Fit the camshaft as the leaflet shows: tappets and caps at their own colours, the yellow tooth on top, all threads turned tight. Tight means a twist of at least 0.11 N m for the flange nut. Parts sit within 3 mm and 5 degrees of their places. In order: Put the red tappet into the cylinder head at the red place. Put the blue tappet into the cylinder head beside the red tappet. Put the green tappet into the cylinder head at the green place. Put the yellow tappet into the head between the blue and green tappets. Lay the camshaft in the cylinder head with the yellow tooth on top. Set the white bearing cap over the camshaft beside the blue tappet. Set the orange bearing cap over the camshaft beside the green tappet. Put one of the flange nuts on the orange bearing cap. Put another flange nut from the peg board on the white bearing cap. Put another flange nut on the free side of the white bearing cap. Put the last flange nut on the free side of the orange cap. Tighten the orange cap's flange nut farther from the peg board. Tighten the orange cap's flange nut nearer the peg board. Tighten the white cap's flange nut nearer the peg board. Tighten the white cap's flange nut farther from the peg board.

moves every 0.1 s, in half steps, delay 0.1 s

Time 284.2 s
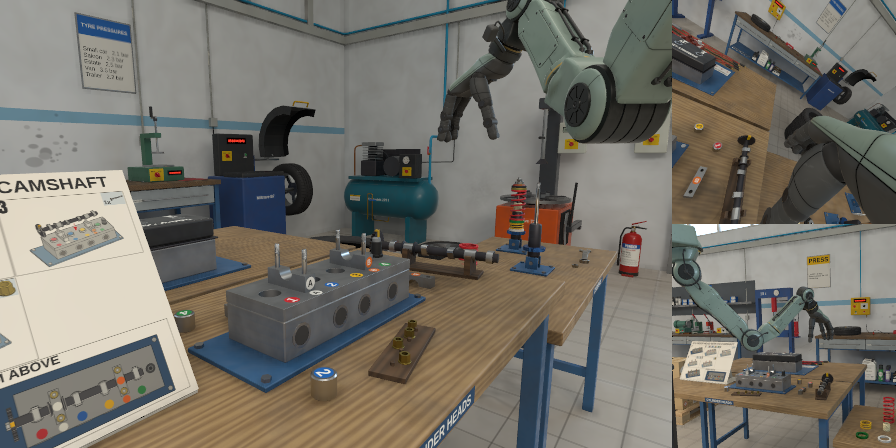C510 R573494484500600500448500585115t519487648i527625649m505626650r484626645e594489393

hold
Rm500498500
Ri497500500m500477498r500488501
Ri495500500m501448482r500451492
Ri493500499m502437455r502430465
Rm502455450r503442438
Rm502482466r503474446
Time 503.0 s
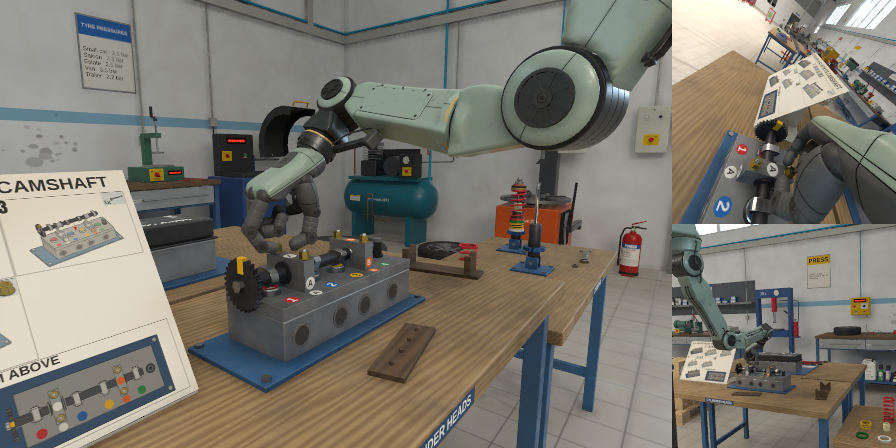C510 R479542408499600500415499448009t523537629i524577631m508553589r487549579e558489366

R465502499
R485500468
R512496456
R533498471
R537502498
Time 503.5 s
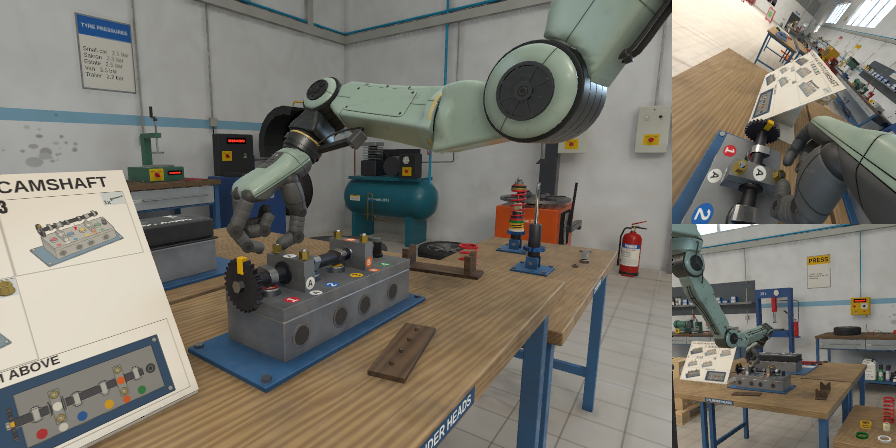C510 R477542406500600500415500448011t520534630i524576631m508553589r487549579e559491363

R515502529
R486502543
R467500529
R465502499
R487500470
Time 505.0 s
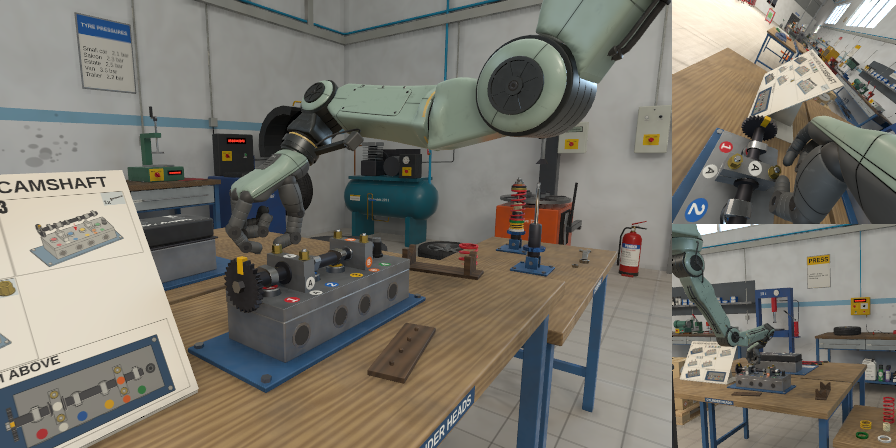C510 R473543410500600500415500448009t522536629i524576631m508553589r487549579e555487367

R501500498500500500500
R500500500
R508500484
R523500465
R535500473
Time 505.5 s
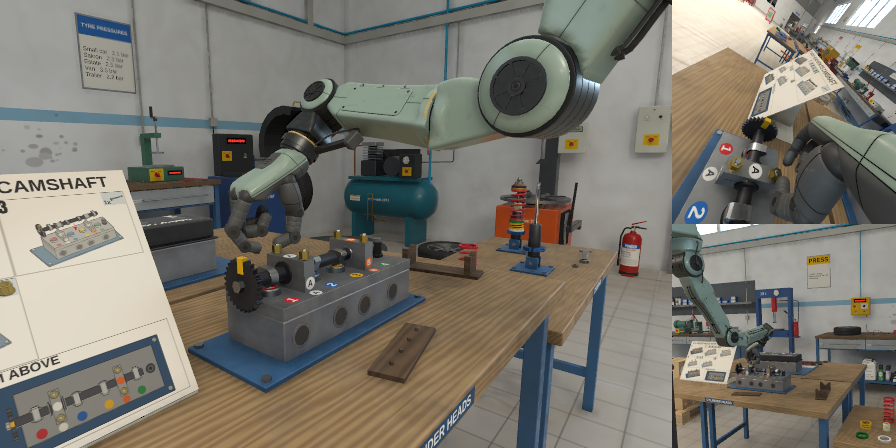C510 R474542408500600500415500448010t518535629i524576631m508553589r487549579e558489364

R538500496
R517500525
R487502542
R467502529
R463502502
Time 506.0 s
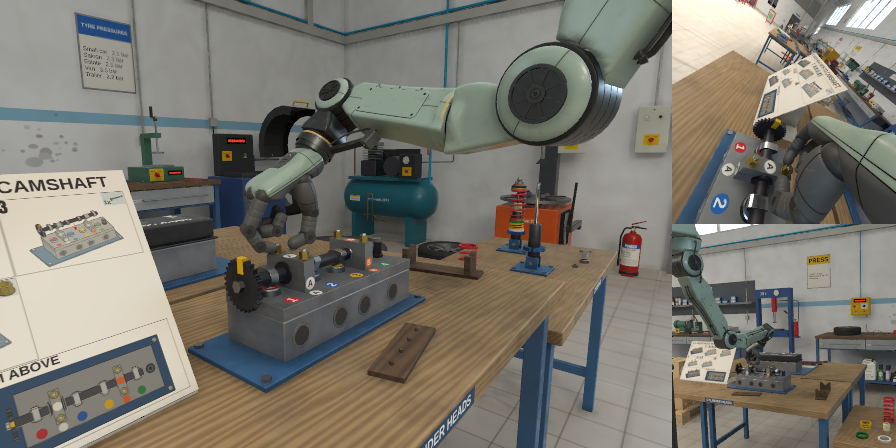C510 R478542411499600500415500448008t523537628i524577631m508553589r487549579e557488367

R485500471
R512496456
R531498470
R537500498
R515502529
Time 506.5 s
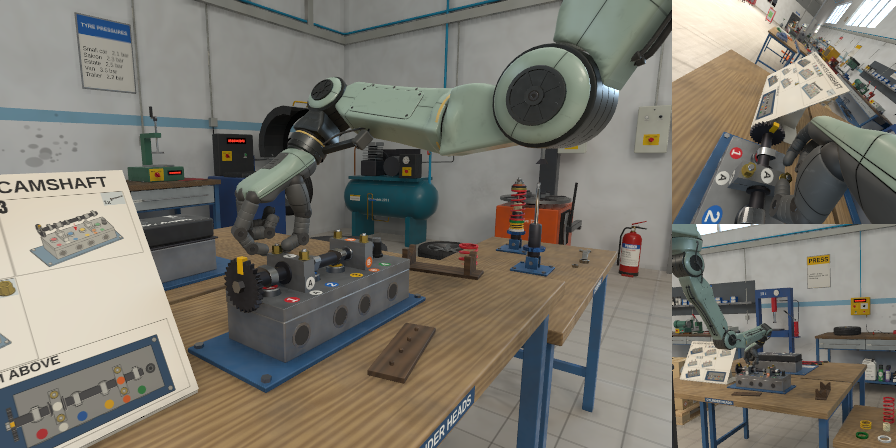C510 R479542406500600500415500448009t522537629i524576631m508553589r487549579e560491363

R486502543
R469500530
R465502499
R485500468
R512498456
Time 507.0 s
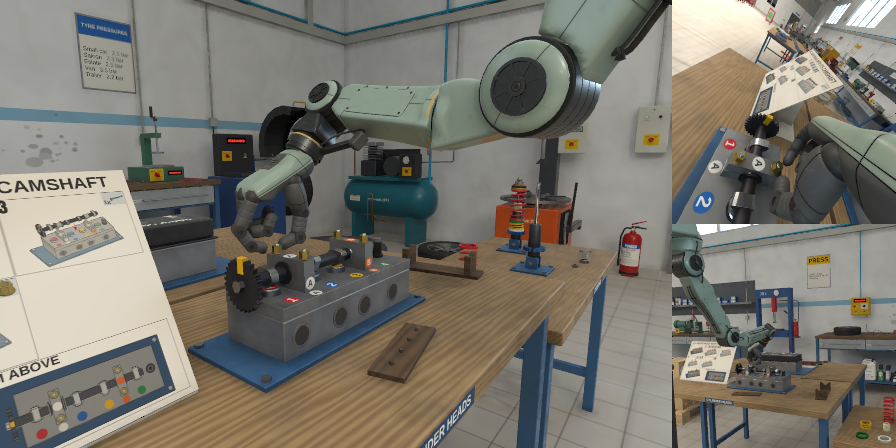C510 R474543410500600500415500448008t522537629i524576631m508553589r487549579e556488366

R527500470
R524500492
R506500520
R484502540
R472500527
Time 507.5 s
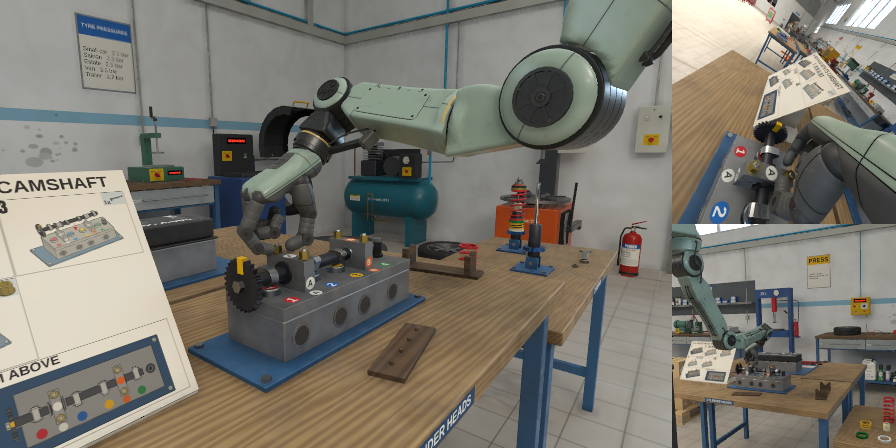C510 R478542408499600500415500448008t523537629i524576631m508553589r487549579e558489366

R474500500
R493498474
R517498459
R528500468
R525502490
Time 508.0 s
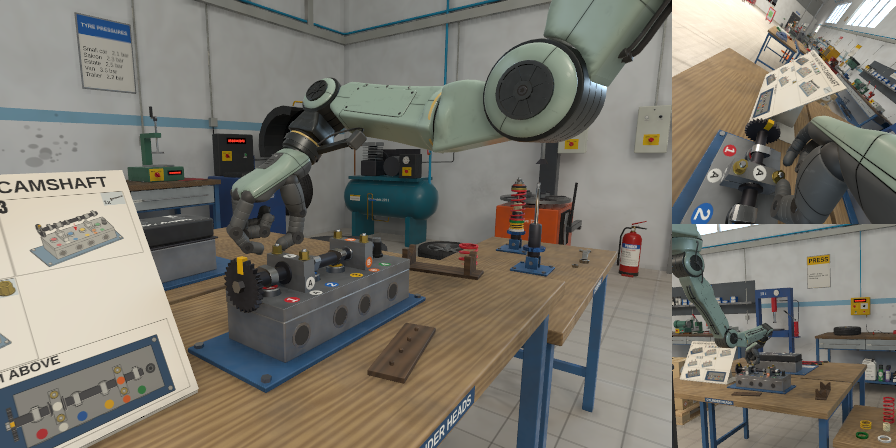C510 R477543406500600500415500448011t520534630i524576631m508553589r487549579e559491363

R506500520t502503499
R484500539t500501500
R472500527
R476500501
R493500474t500499500
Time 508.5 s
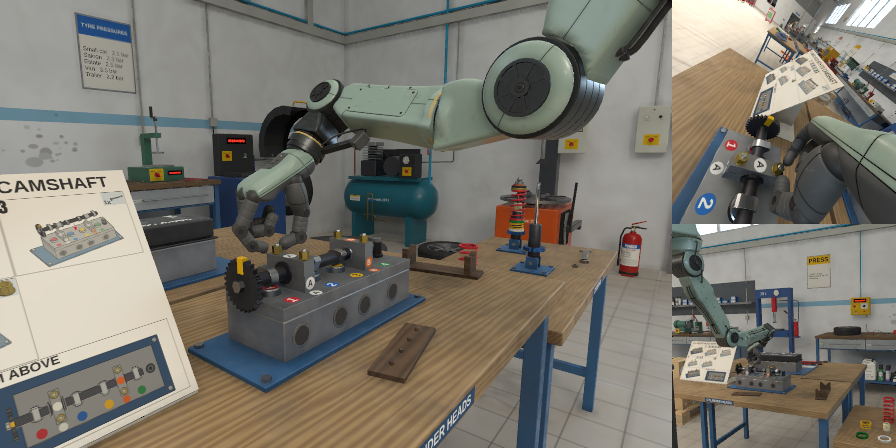C510 R474543411500600499415500448007t522538629i524576631m508553589r487549579e555487367

R516498458
R530500469
R531502489
R508502517t504503498
R482500538t501501500
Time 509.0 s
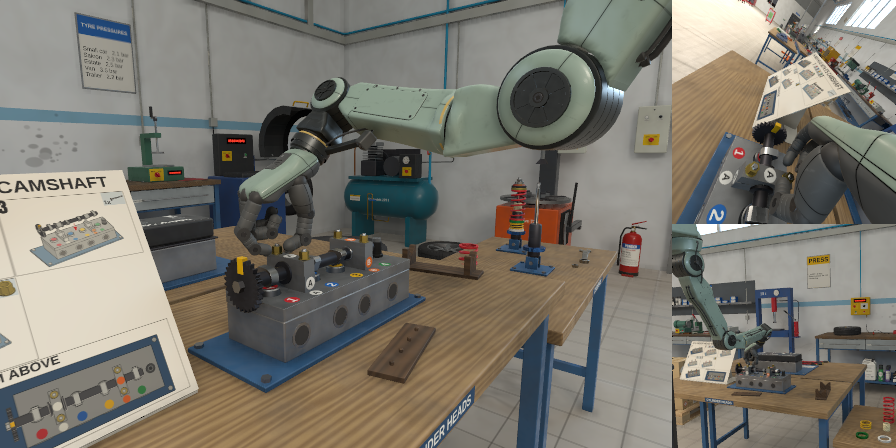C510 R479542406500600500415500448009t522536629i524576631m508553589r487549579e559490364

R472500527
R474500502t499500500
R493500474t499500500
R519498457
R531500468
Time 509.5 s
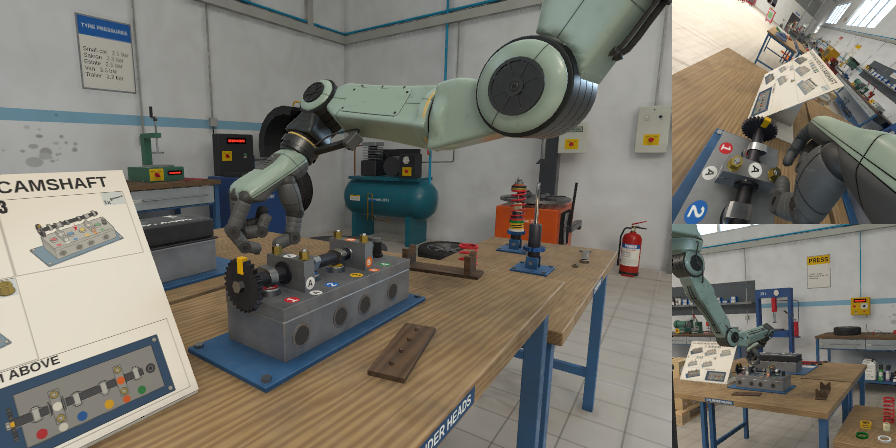C510 R474542408500600500415500448009t518536629i524576631m508553589r487549579e557489364

R529502488t507503499
R507502519
R484500540t501501500
R472500527
R474500502t499499500
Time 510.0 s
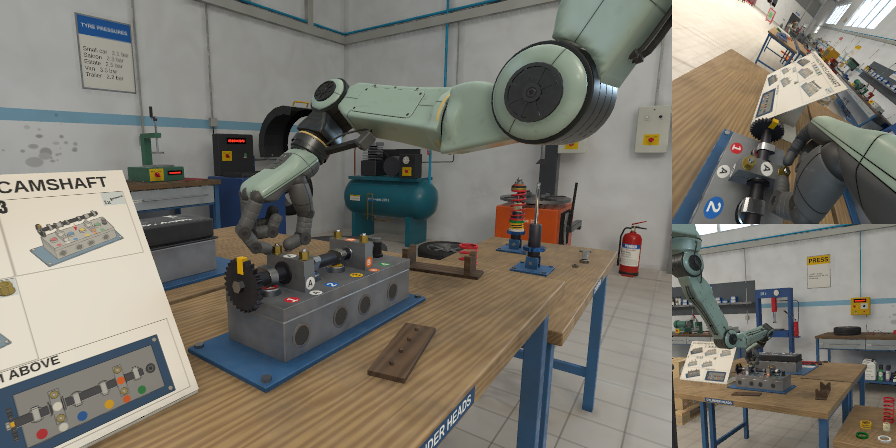C510 R476542410500600500415500448007t523538629i524576631m508553589r487549579e556487367

R493500474
R517498456
R530500469
R534502489t509502499
R513502513t508503498
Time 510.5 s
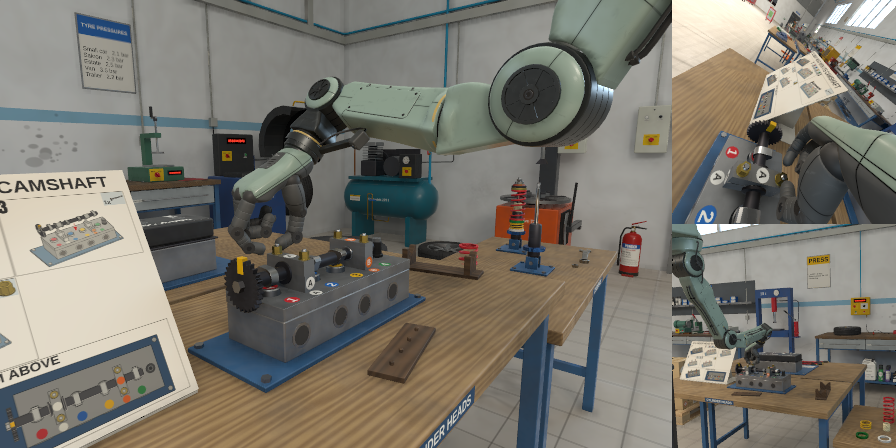C510 R477543406500600500415500448010t520535630i524576631m508553589r487549579e560491363

R486500536t502501499
R471500526
R472502503t499500501
R492500476
R517496459t499500500
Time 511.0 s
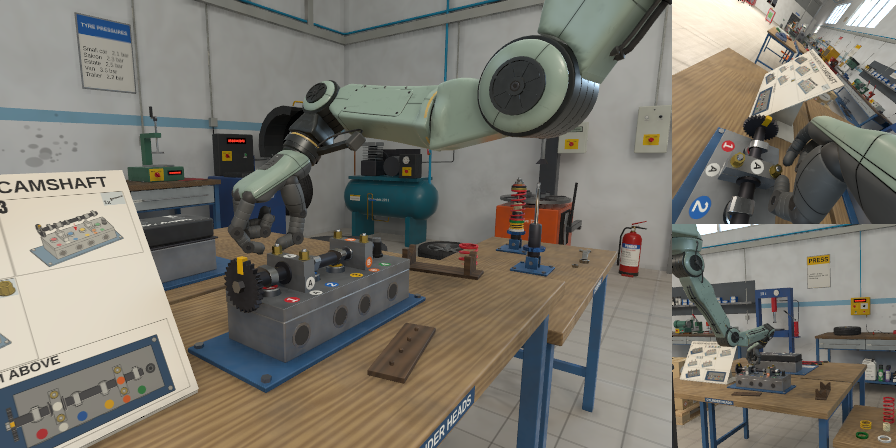C510 R473543410500600500415500448009t522536629i524576631m508553589r487549579e556488366

R528498468
R522500488t506504497
R506500509
R495502518t501501500
R495502516t500500501
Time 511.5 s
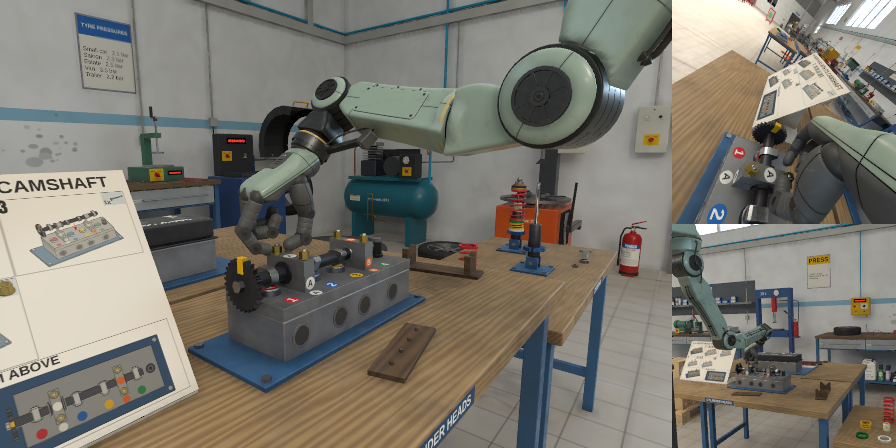C510 R478542407500600500415500448007t523538628i524576631m508553589r487549579e559490364

R498500506
Rt499500500
hold
hold
hold
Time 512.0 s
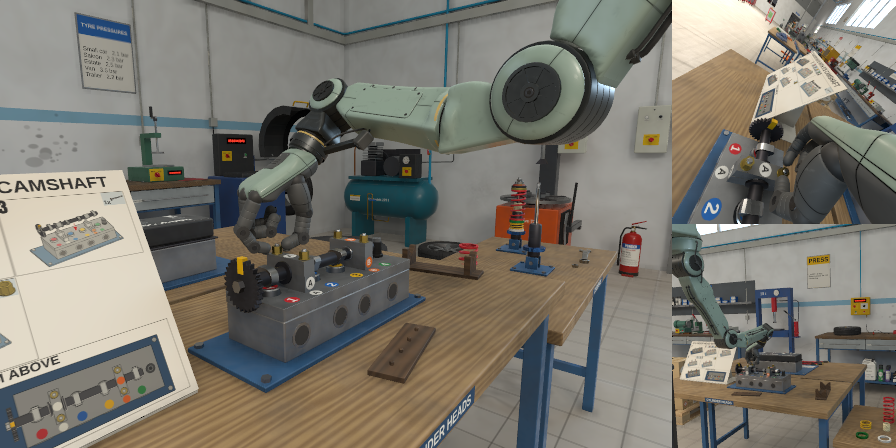C510 R477542408500600500415500448007t522538629i524576631m508553589r487549579e558489365

Rt500502500i500497500
R502500501500502500500t500504500i500495500
R503500499500504500500i500495500
R501500498500504500500t500503500i501495500
R498500499500506500500t500498500i501495500
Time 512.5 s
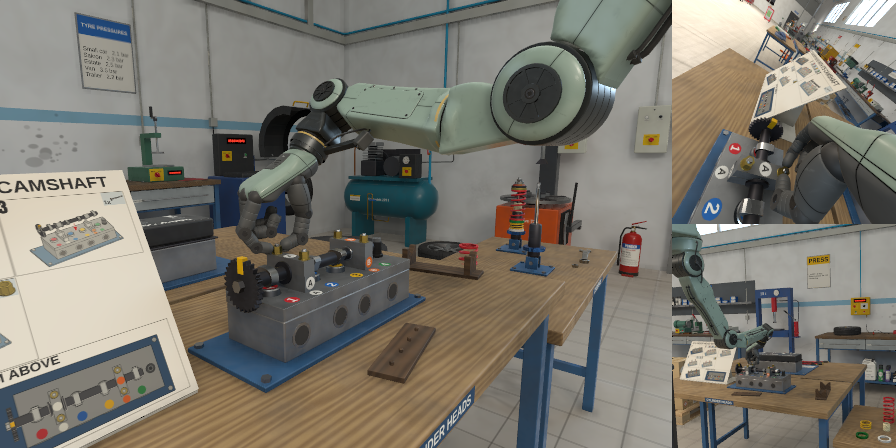C510 R477543408500600500414500450002t522541629i524571631m508553589r487549579e559490364

R500500500500508500500t501502498i501496498
R500500500500514500500t502512493i502490493m500500497r500500497
R502500501500522500500t503520489i504483488m500499496
R502498501500544500500t503521488i504481487r500500496
R503498502500566500500t503521489i504481488m500500496r500500497
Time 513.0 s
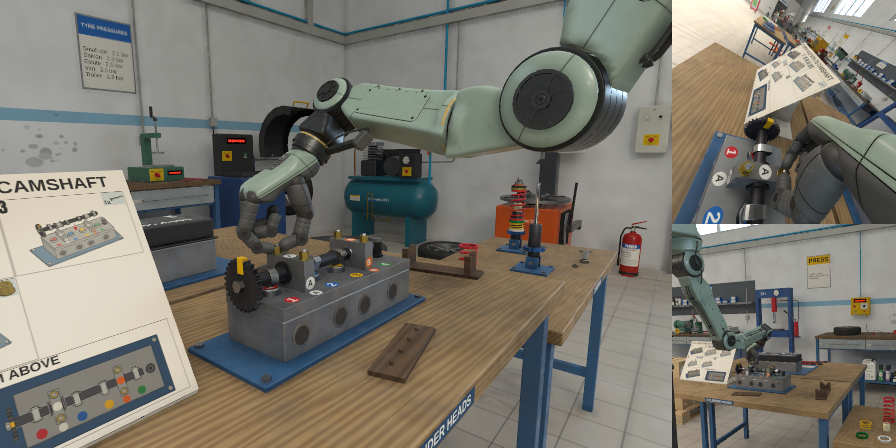C510 R477543408500600499407500464000t522541628i524569630m508552586r487549577e562493359

R503498502502572501500m500500496r500500497
R502498501503570499500t505519490i504482489m500500496r500500497
R502500501500566500500t506518491i503483490m500500496r500501497
R503500499500564500500t507519490i504482489m500500496r500501497
R502500497500562500500t507522488i505480487m500500496r500501497
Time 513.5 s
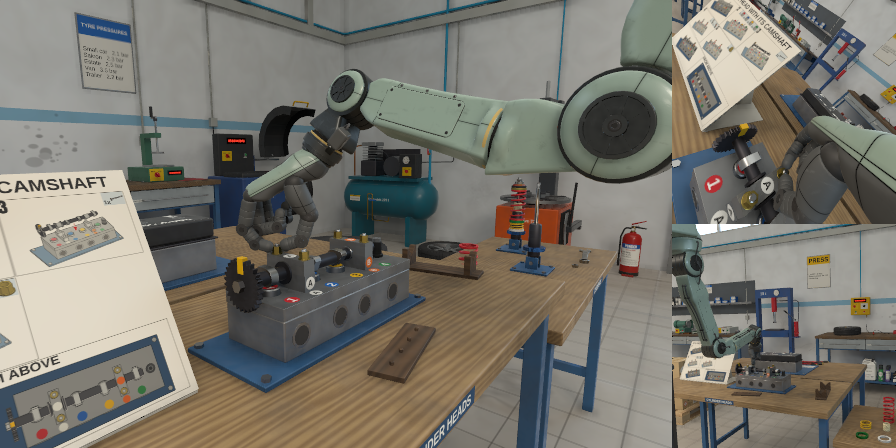C510 R478543409500600499404500529000t520542628i524568630m508552580r487550572e571499346

R501500496501560498500m500501497r500501497
R499500494501558498500
R499500494501548498500i504481487m500502499r500501498
R499500494500526500500
R498500496500508500500
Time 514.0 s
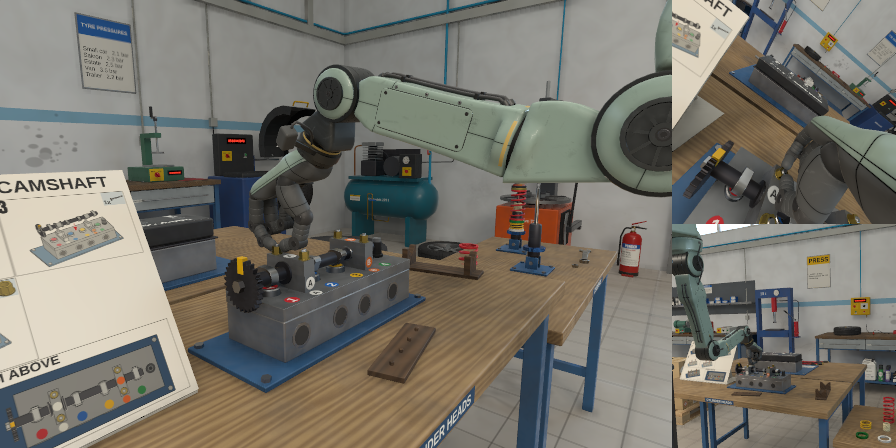C510 R478542409500600500430500572000t517542628i525568630m508554576r486551568e572501341

hold
hold
R496500495501498498500t506514493i502488493
R496500492501496498500t501502499i500498499
R496500492498492499500t500499500i499500500
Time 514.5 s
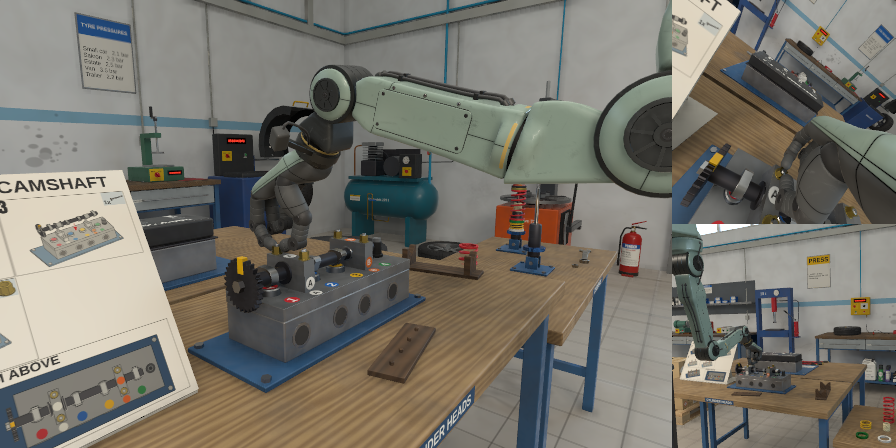C510 R478542409500600501431499572000t517542628i526568631m508554576r486551567e572501341

R496500495498488499500i499501500
R497502498500484500500t500499500
R498502499500478500500t500499500i500501500
R500502500498462499500t501496500i500504500
R500500500498446499500t503494500i499507499m500499505r500498505
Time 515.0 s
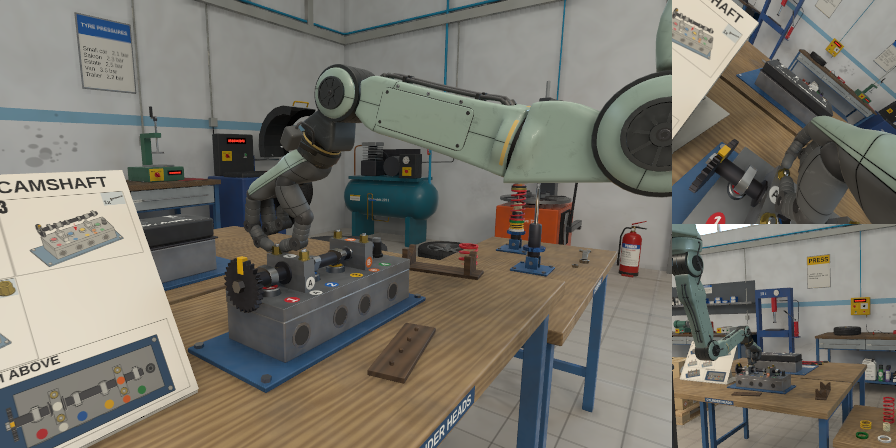C510 R478542408500600500417500556004t517539628i525571631m508554576r486551567e572500343

R499500502500440500500t504495500m500499507r500499506
R499500502500438500500t503499501i499503500m500500507r500499508
R500500500500436500500t502502501m500500507r500499507
R500500500500434500500m500499506r500499505
R500500500498436499500t501501500i500499500m499499505r500499503
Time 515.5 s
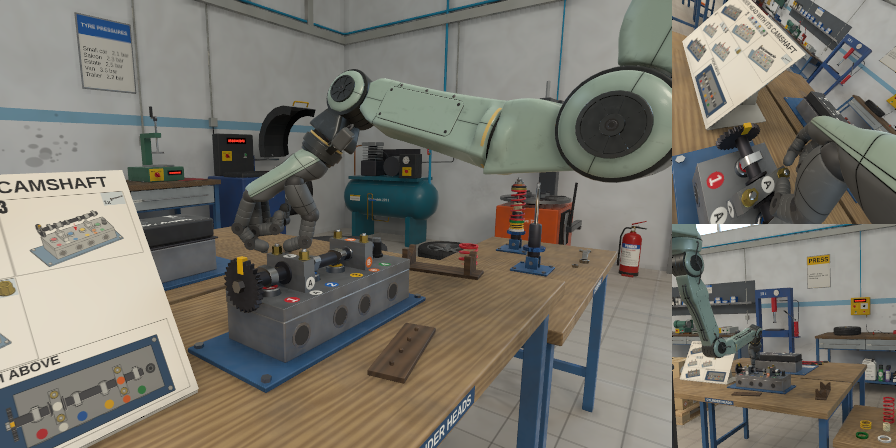C510 R477543408500600501400500498009t521537629i524576630m508553587r487549578e567497352

R499500502497460501500
R500500500497486501500m500500501r500500501
R501500498500498500500
hold
Rt500501500i500498500
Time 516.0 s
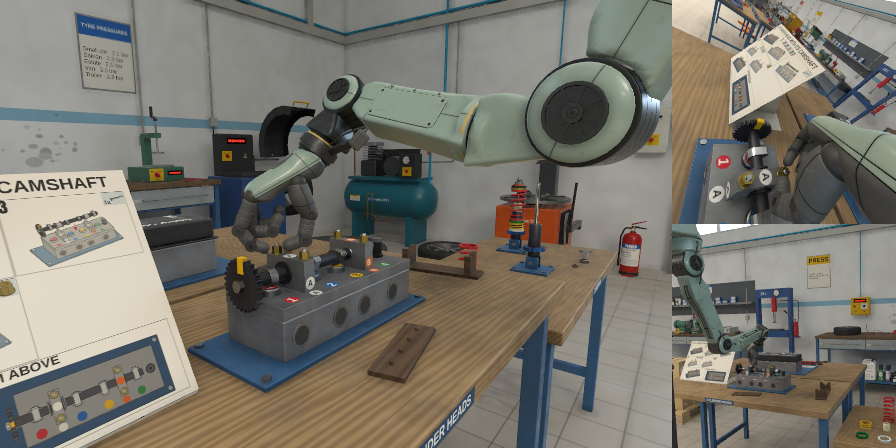C510 R477542408499600500402499480008t522537629i524576630m508552589r487549579e565495357

R500500500t500504500i500495500
R500500500498502499500
R500500500498504499500i500495500
R500498500500504500500t500498499i500495500
R500498500500506500500t500499499i500499500
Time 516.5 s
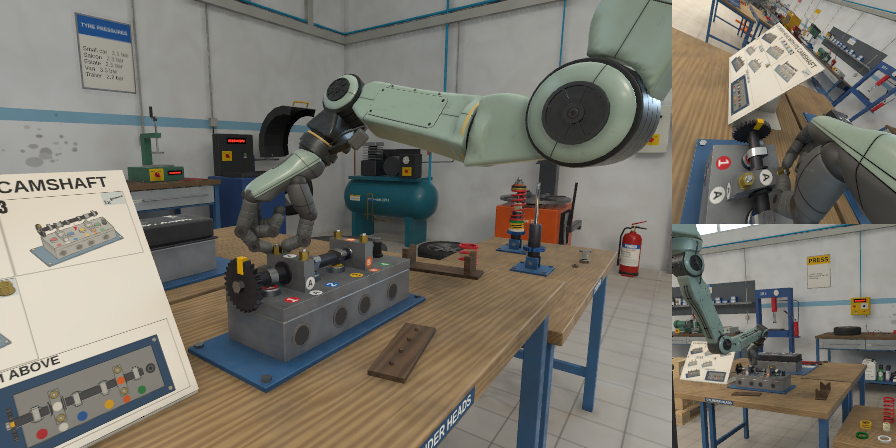C510 R477542408500600500402500482003t522539629i524570631m508552589r487549579e565495356

R500500500500508500500t501508496i501493496m500500498r500500498
R500500500500514500500t502515493i503487491m500500496r500500496
R500500500500522500500t502510495i502490494
R503500499502540501500t502510497i502490495m500500496r500500497
R503498499502558501500m500500496r500500497
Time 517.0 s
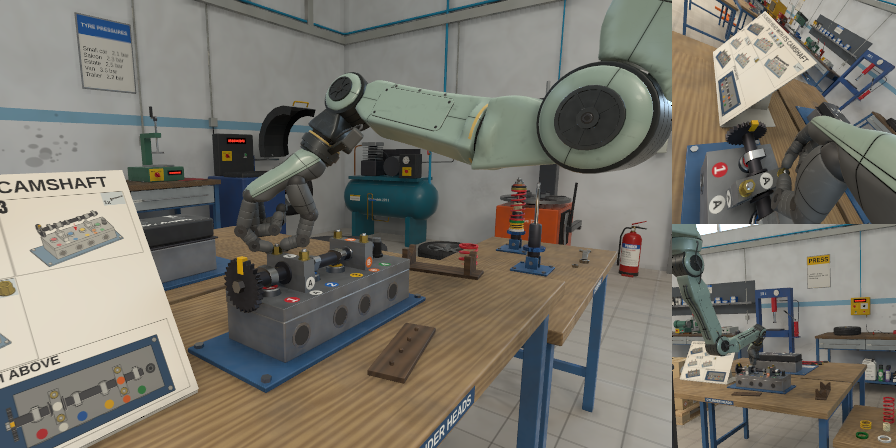C510 R477542408500600500400500503001t522541628i525569630m508552585r487549575e568497352

R503500499500566500500t502511496i502489494m500500496r500500497
R500500500500564500500t503513494i503486492m500500496r500501497
R502500501500562500500t503515493i503485491m500500496r500501497
R501500498500560500500t504517491i502483489m500500496r500501497
R501500498500560500500t504519490i499482488m500501497r500501497
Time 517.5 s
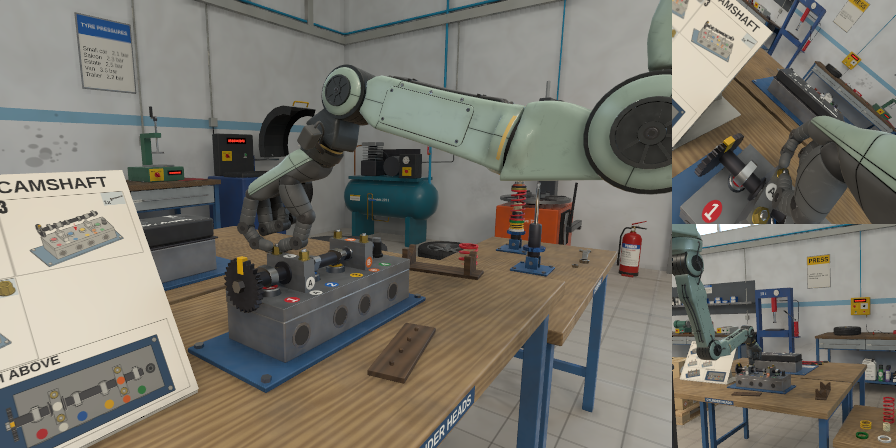C510 R478542408500600500420500560000t520542628i529567631m508553578r487550570e572501342

R501500498501558498500t506520488i500480486m500501498
R502500501501544498500r500501498
R503502502500520500500m500501499r500501499
Rt509521488
hold
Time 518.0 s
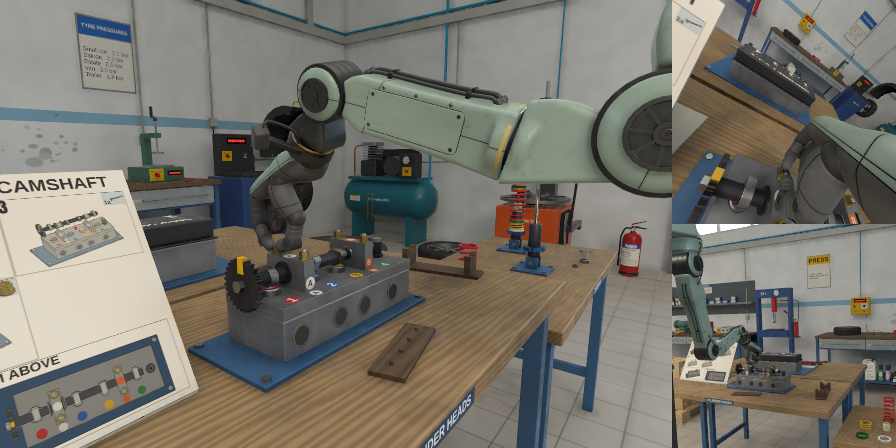C510 R477542408499600500442499581001t517542628i524568631m508554576r486551568e571501340

hold
R504502501498518499500
R504502501498544499500
R506502499499558497500t510522487i505480486
R506502499501544498500
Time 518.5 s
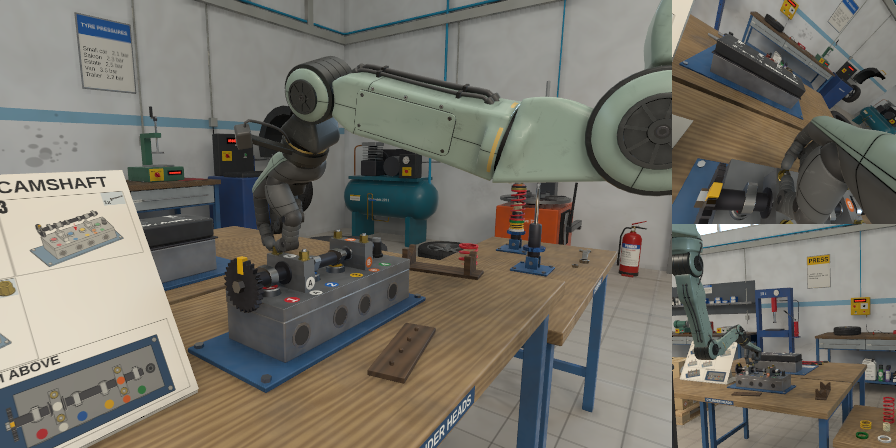C510 R477542408500600500465500594001t517541628i524568631m508554576r487551568e567500340

hold
hold
R506502502498502499500t509519490i504483489
Rt504508496i502492496
Rt499500500i500501500
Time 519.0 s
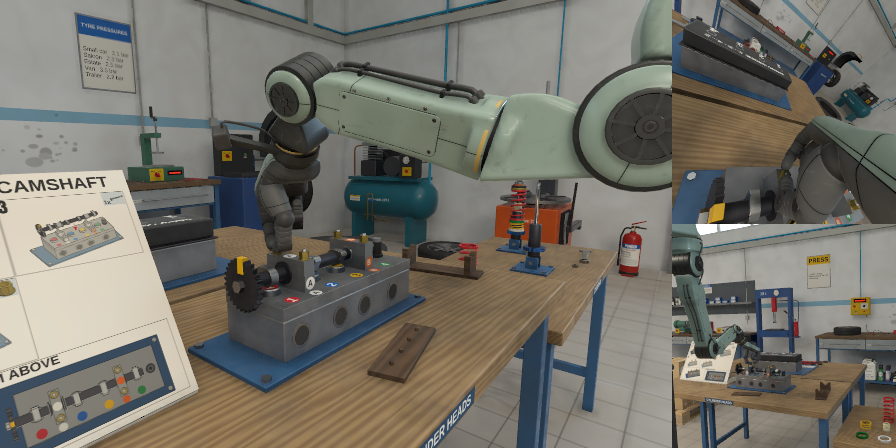C510 R477542408500600501472499596001t518541628i524568631m508554576r487551568e566499340

Rt500499500
hold
Rt500499500i500501500
Rt500497500i500503500
Rt501493501i499508499m500499503r500499502
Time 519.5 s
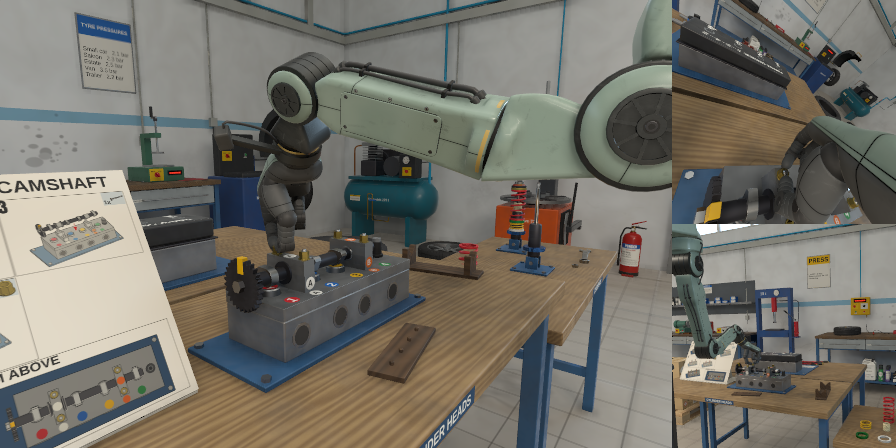C510 R478542408500600501473499596005t518539628i524571632m508554576r487551568e566499340

Rt503490502i499510499m500498508r500499506
Rt503493500i499508499m500498509r500497508
Rt502498500m500499508r500498508
Rt502501499m500500506r500499506
hold
